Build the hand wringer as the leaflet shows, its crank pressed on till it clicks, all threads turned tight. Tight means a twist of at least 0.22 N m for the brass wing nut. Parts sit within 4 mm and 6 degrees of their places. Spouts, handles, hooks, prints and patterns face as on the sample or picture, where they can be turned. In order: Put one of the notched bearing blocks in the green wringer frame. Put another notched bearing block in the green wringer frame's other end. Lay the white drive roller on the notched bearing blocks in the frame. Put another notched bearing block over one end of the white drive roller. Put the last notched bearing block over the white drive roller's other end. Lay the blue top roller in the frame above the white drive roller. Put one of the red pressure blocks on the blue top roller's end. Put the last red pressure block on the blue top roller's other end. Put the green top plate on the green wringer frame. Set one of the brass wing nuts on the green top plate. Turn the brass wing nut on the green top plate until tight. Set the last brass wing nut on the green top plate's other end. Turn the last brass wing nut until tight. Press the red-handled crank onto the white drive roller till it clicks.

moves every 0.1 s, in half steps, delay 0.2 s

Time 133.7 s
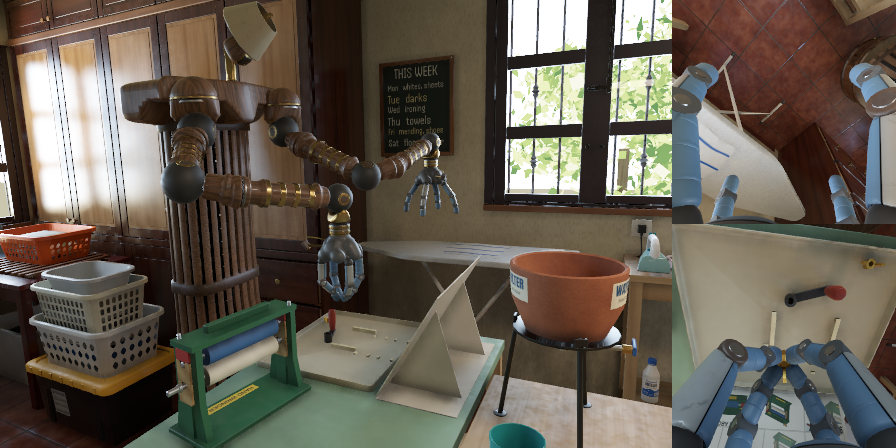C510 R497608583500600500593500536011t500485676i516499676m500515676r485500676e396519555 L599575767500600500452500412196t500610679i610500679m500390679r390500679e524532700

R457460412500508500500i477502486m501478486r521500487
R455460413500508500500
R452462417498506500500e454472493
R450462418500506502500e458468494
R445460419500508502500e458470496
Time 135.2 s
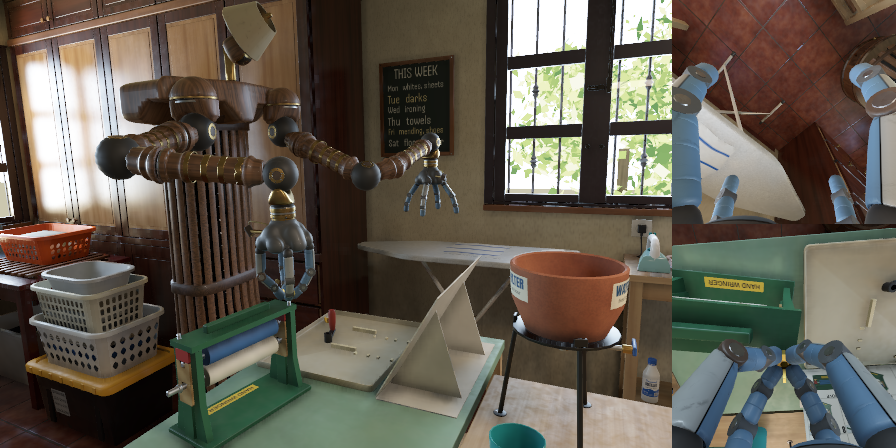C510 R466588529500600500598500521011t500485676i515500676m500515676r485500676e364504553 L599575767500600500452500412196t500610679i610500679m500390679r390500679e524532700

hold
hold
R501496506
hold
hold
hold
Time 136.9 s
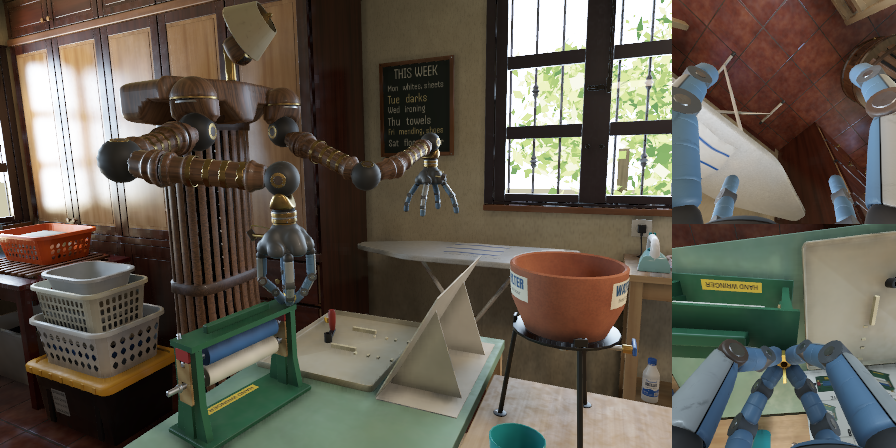C510 R466591529500600500598500518011t500485676i515500676m500515676r485500676e364506553 L599575767500600500452500412196t500610679i610500679m500390679r390500679e524532700

R497498503500594500500
R499498506500596500500i477502484m499477485e508516502
R499498504500596500500t500508495i486501492m499487492r512499493
R499496504500596500500t500501499i499500499m500499499r501500499
R497496503500596500500t500499500i501500500m500501500r499500500e510518502
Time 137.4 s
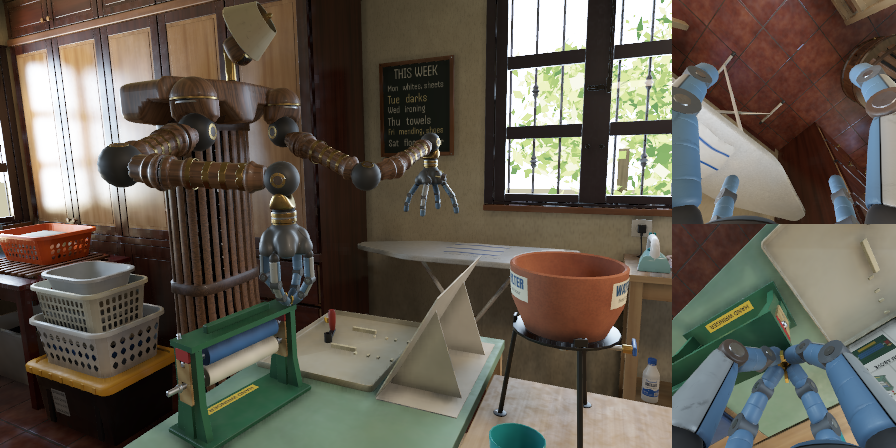C510 R466591529500600500585500447011t500485676i515499676m501515676r485501676e364510554 L599575767500600500452500412196t500610679i610500679m500390679r390500679e524532700

R499496504500596500500t500499500i501500500m500501500r498500500
R499496504500592500500t500498500i501500500m499501500r498500500
R499494504500562500500t500498500i501500500m499502500r497500500e512512501
R499492504500526500500t500490500i509501500m498509500r491499501
R503492505499506506500t500481501i516501501m497518501r484499502
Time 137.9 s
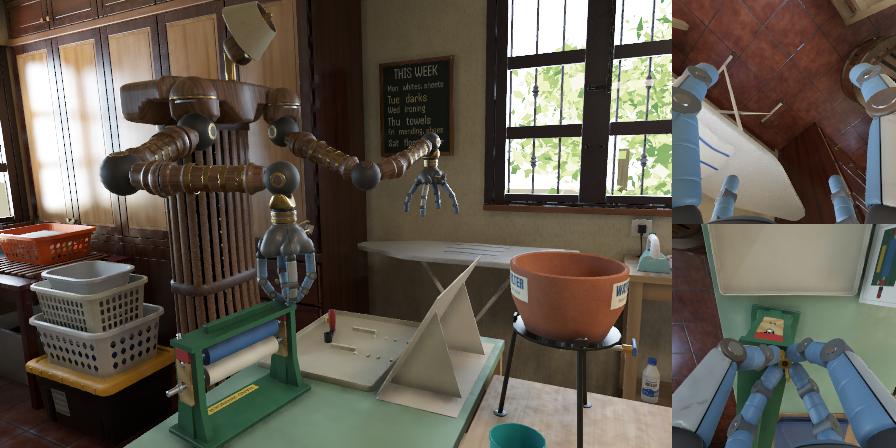C510 R466591529500600500514500401017t500482677i518499677m503518677r483501676e364515555 L599575767500600500452500412196t500610679i610500679m500390679r390500679e524532700

R505496503497500512500t500476501i519501501m497525501r481499502
R509500504498498518500t500486502i514500502m498518502r485500502
R511504505498498524500t500496501i508500501m500507501
R512506503497500528500
R510508502497500530500m501498500
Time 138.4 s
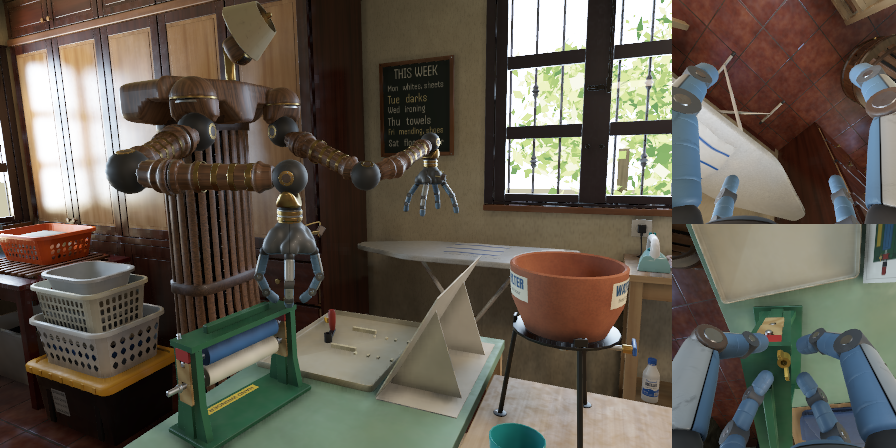C510 R467590529490599499509500400064t500459678i537500678m499542678r463500678e374512553 L598575767500600500452500412196t500610679i610500679m500390679r390500679e524532700

R509508504496500532500m500498500r499500500
R509510506496500532500e598486503
R509512506495500530500e593478506
R507510504496500526500e584472508
R505504503498500516500e558480508
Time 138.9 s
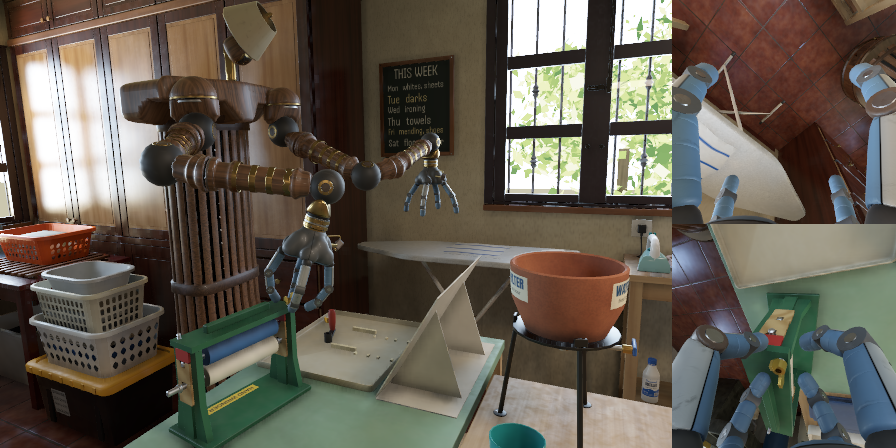C510 R469593529462592497509501400060t500460679i539500679m500540679r461500679e397507552 L599575767500600500452500412196t500610679i610500679m500390679r390500679e524532700

hold
hold
hold
R500498508
R504500517
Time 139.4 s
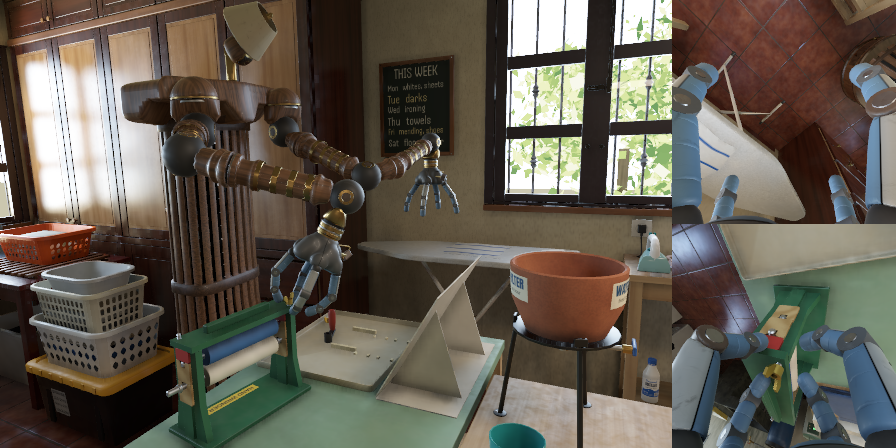C510 R469594529453588496508500400060t500460679i539500679m500540679r461500679e403504553 L599575767500600500452500412196t500610679i610500679m500390679r390500679e524532700

R510500527
R515498530e526490504
R527498525e544476506
R538496515e553482511
R541496500
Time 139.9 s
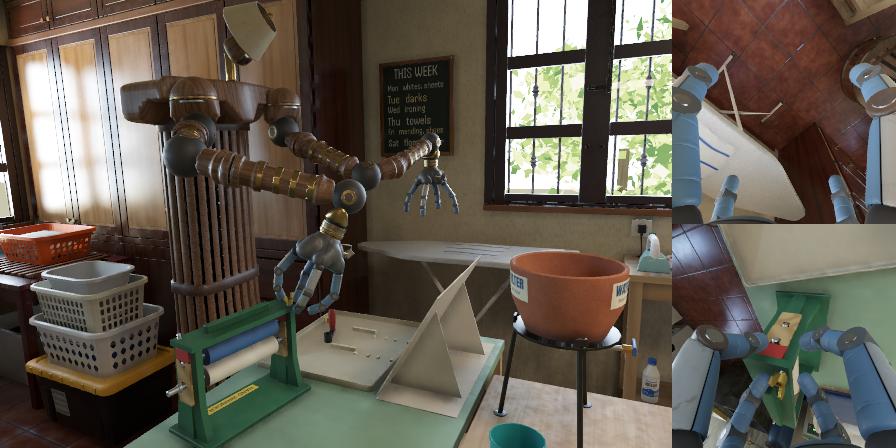C510 R472595534453588496509500400060t500460679i539500679m500540679r461500679e407502553 L599575767500600500452500412196t500610679i610500679m500390679r390500679e524532700

R537498482
R522498466
R506498458498498500500r504502499
R485498459
R467498467r502505499
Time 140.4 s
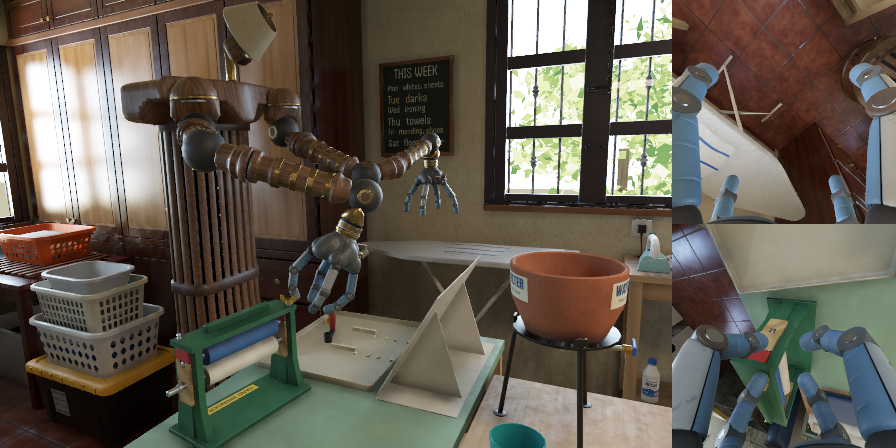C510 R481595531453588497508501400060t500460679i539500679m500540679r458497679e415502556 L599575767500600500452500412196t500610679i610500679m500390679r390500679e524532700

R452498484r500505500e469496491
R450498504r498504501e464494489
R457500525r496502502e465498492
R470500540r495500502
R493498548r496498502
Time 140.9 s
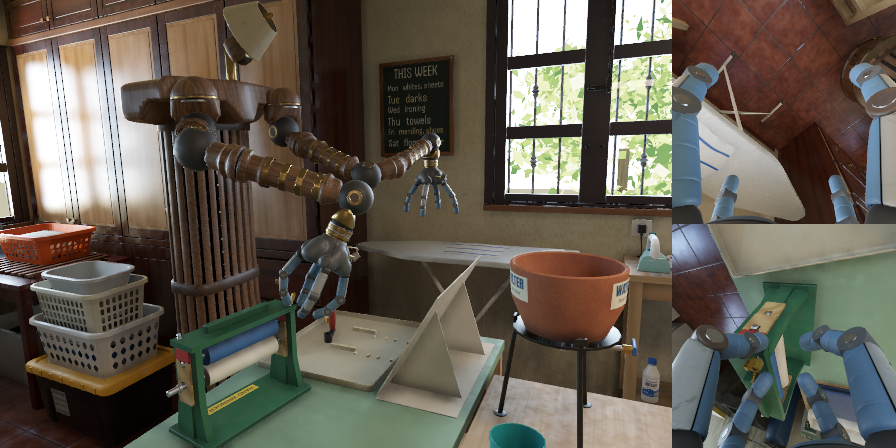C510 R472595525453588495509499400060t500460679i539500679m500540679r464503678e406501553 L599575767500600500452500412196t500610679i610500679m500390679r390500679e524531700

R513498548r496497501
R530498538r498496500
R540498522r500495500
R545498502r502494499e556506515
R539496483r504495499e558504516
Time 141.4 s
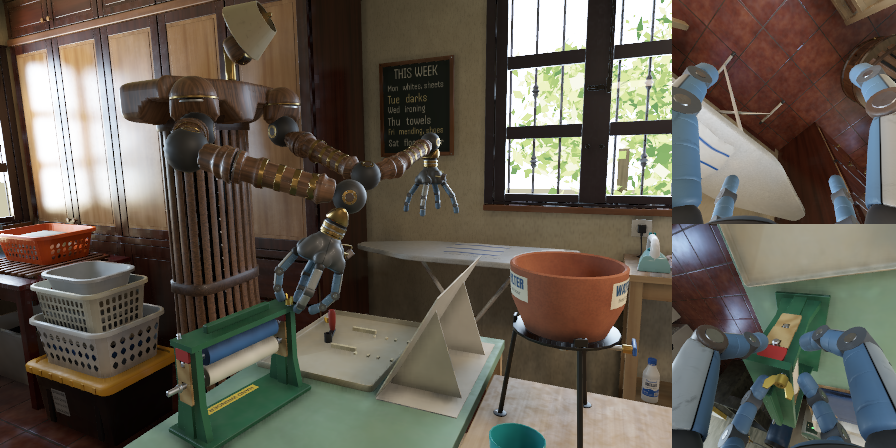C510 R473595534453588495509499400060t500460679i539500679m500540679r457504680e406502553 L598575767500600500452500412196t500610679i610500679m500390679r390500679e524532700

R524496467r506498498e546502513
R508498459r507501498e533502510
R487498458r507503498
R471498466r505504498
R455500481
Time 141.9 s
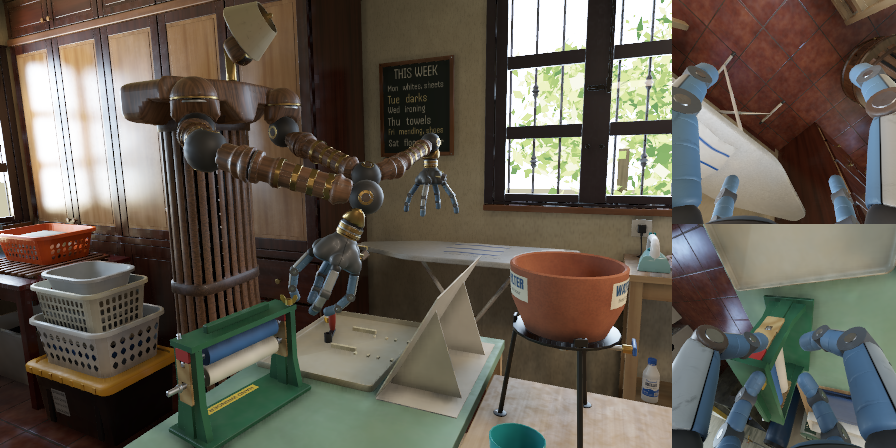C510 R481595528453588496509500400060t500460679i539500679m500540679r460494679e416502556 L599575767500600500452500412196t500610679i610500679m500390679r390500679e524532700

R449500500r498505501
R454500520r495506502
R466498537r494504503e473498493
R487498546r494501502e492498498
R507498549r495498502e512504503
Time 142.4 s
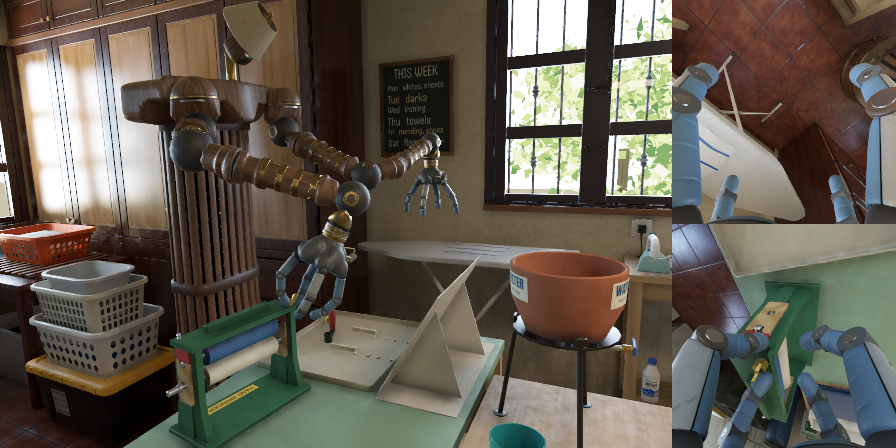C510 R472595526453588495509500400060t500460679i539500679m500540679r465501677e407502553 L599575767500600500452500412196t500610679i610500679m500390679r390500679e524532700

R527498541r496497501e535512508
R541498526r498496501e546510513
R544498504r501495500e556508515
R541498485r504496499e554506517
R526496469r506497498e548506514
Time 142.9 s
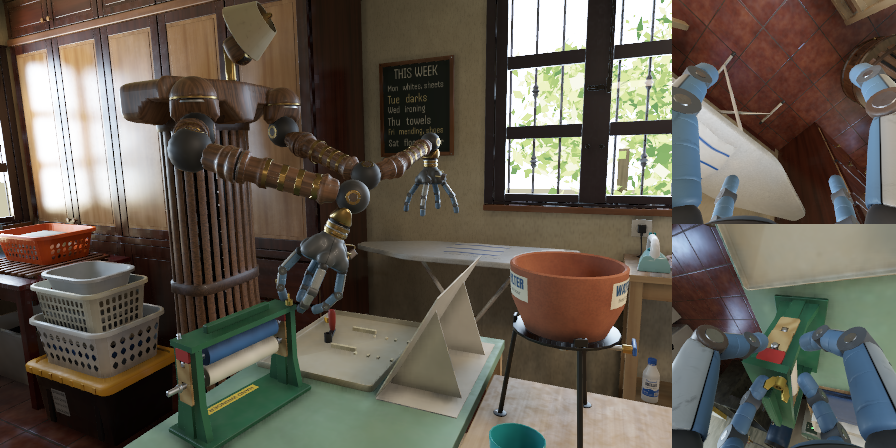C510 R476595535453588495509500400060t500460679i539500679m500540679r455502681e411502554 L599575767500600500452500412196t500610679i610500679m500390679r390500679e524532700

R512496460r507500498e530504511
R490498456r507503498e511502505
R472498462r506504498
R458498480r503505499
R451500497r499505500
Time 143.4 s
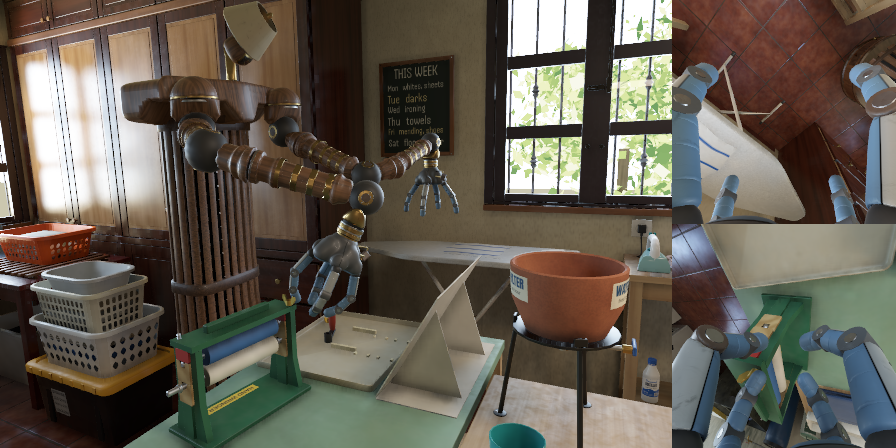C510 R480595526453588496509500400060t500460679i539500679m500540679r462494678e415502556 L599575768500600500452500412196t500610679i610500679m500390679r390500679e524532700

R453500517r496505502
R463500536r494503502
R483498547r494501502e488500497
R505498548r494498502e510500502
R525498541e533506508
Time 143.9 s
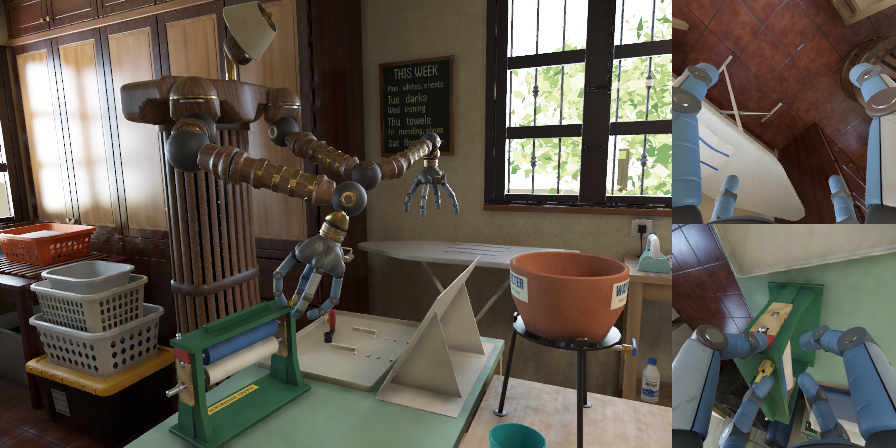C510 R470596527453588495509499400060t500460679i539500679m500540679r464503678e405502553 L598575767500600500452500412196t500610679i610500679m500390679r390500679e524532700

R539498528
R543498508r501495500
R542498489r503495499
R530496470r505497498
R514496460r507500498
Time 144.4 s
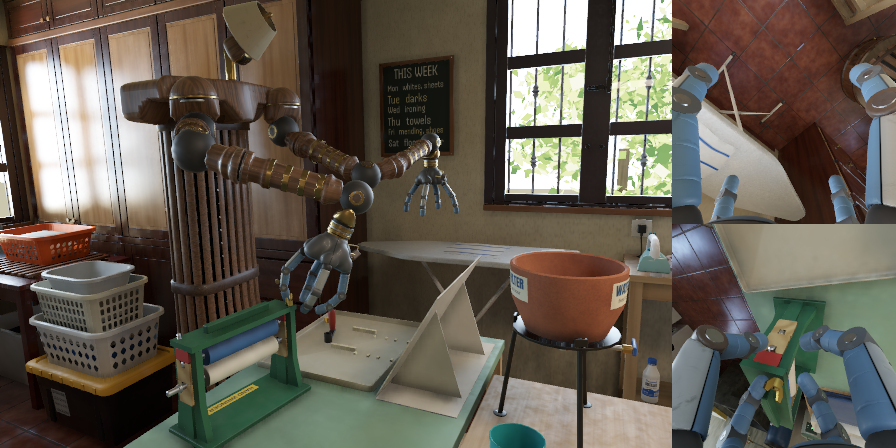C510 R478596535453588496509500400060t500460679i539500679m500540679r454500681e413503555 L599575767500600500452500412196t500610679i610500679m500390679r390500679e524532700

R494498457r507502498
R476498463r506504498e502496499
R458498478
R450498492r499505500
R454500510r496505502
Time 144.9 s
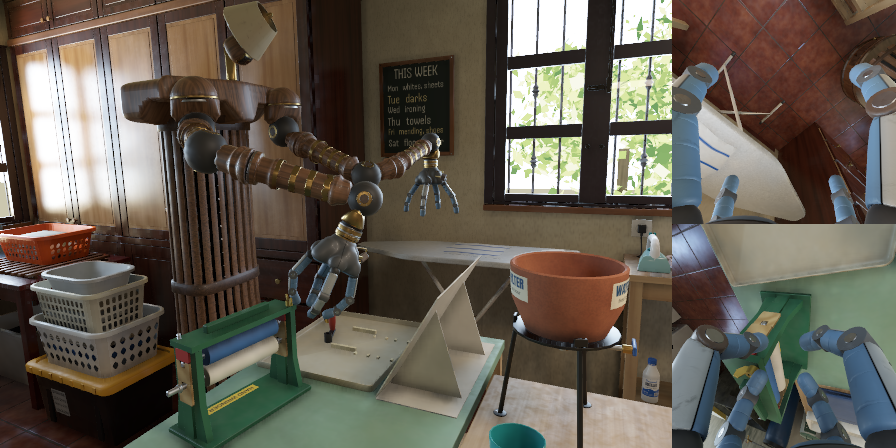C510 R479596526453588496509500400060t500460679i539500679m500540679r463495678e415502556 L599575768500600500452500412196t500610679i610500679m500390679r390500679e524532700

R465500525r494504502
R480498530r494502503
R492498527r495499502
R499498522r496497502
R501496515r497497501
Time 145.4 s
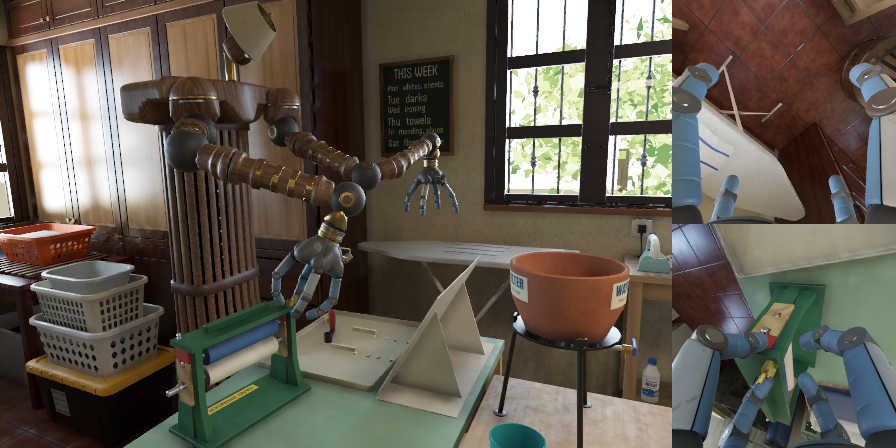C510 R470596528453588495509499400060t500460679i539500679m500540679r462504678e405502553 L598575767500600500452500412196t500610679i610500679m500390679r390500679e524532700

R498482508502502492500r497496501
R493468502502502482500r499495500e461480491
R490460498502500474500r500494499
R488460497504500468500t500502500i498500500m500498500r502497499
R486468497504496464500t500508500i492500500m500492500r502500499
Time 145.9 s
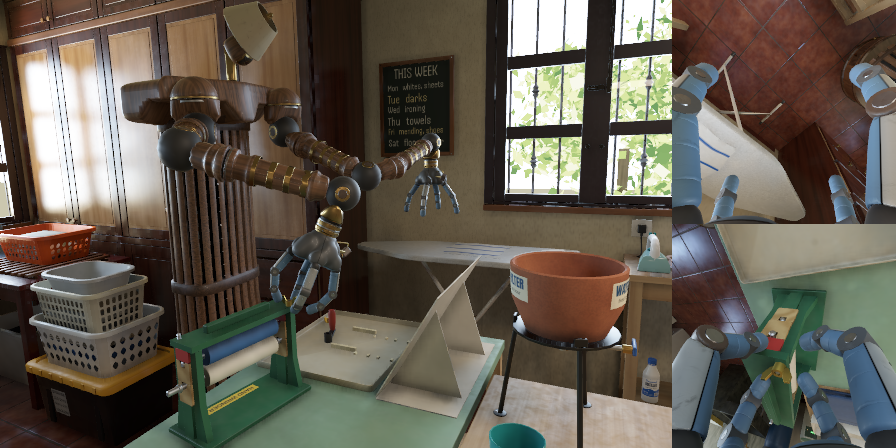C510 R470592530461592496509500400060t500460679i539500679m500540679r458500680e395498551 L599575767500600500452500412196t500610679i610500679m500390679r390500679e524532700

R484476496505492462500t500512500i488500500m500489500
R482484500506488466500t500512500i488500500m500488500
R482488500505484472500t500512500i488500500m500488500r500501500
R487492501503482480500t500503499i495500498m500495498r506501499
R491496504503476488500t500516491i476500487m500477487r528500489
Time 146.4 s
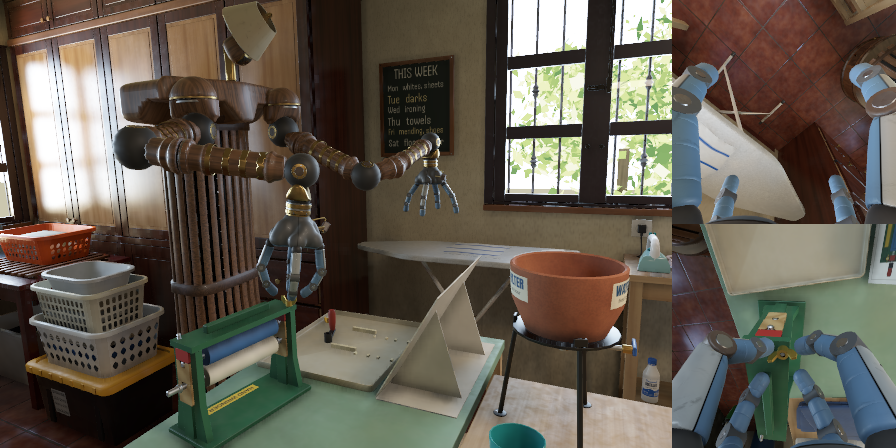C510 R467586529489599499515500401039t500471679i530500679m500530679r460499679e373499551 L598575767500600500452500412196t500610679i610500679m500390679r390500679e524532700

R495498503503450495500t500503500i496500500m500496500r504500500e494498501
R500498502500422498500t500500502i501500503m500501503r503500502
R499496504500410500500t500495505i507500506m500507506r500500505e509490498
R499498504500406500500r508500502
R499498504500406500500t500504498i494500497m500495497r507500497e513492497
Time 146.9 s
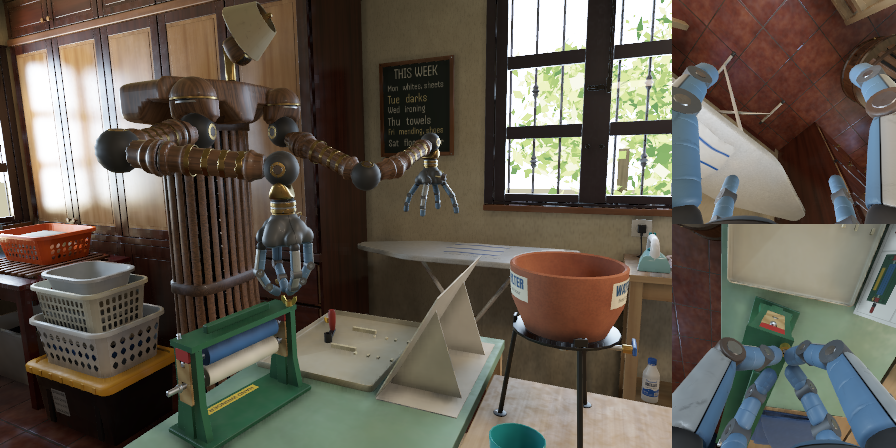C510 R466585529500600500553500415016t500481677i517500677m500517676r471500677e364500552 L599575767500600500452500412196t500610679i610500679m500390679r390500679e524532701

R497498503500406500500t500519489i474500484m500474484r523500485
R500496502500406500500t500500501i501500501m500500501r503500500e513492497
R500496502500406500500t500502499i497500498m500497499r505500499
R499496504500418500500t500497501i502500501m501504502r497501503e513490497
R499498504500454500500t500495502i507500503m501506503r497500503
